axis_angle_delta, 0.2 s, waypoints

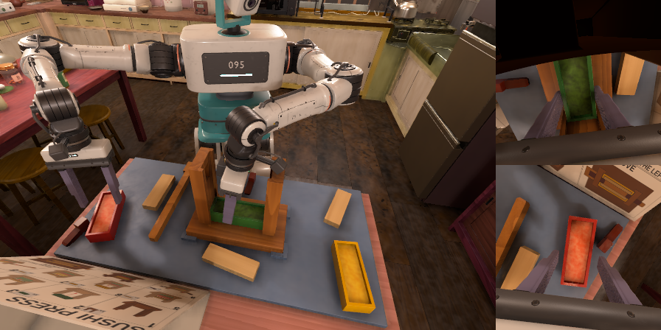R 452 -384 84, 14 0 -99, 5 -100 1, 74. L 507 -45 75, -4 -13 -99, 95 -30 1, 58. Base. Camera 906 -54 582, -74 9 -67, 11 99 2

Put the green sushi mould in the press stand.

right position: 0.0 0.0 0.0
left position: 0.0 0.0 -0.1; rotation: 0.79 -0.60 0.11 0.1; gripper: 7.4
base: 0.0 0.0 0.0
